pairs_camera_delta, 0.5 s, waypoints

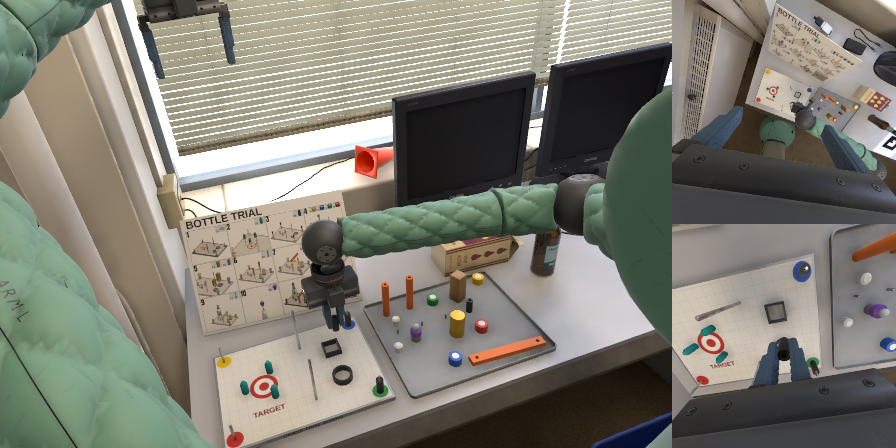R -3 210 1011, 10 84 54, 94 -26 23, 15. L -236 -271 783, 10 84 54, 88 -32 34, 110. Base. Camera 1585, -10 -84 -54

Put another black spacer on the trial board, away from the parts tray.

R: position x=-148 y=+10 z=-2 rotation rx=+0.2 ry=-0.2 rz=+0.2 grip=-8 | L: position x=-1 y=+0 z=-1 | base forward=+0 left=+0 turn_left=+0.0
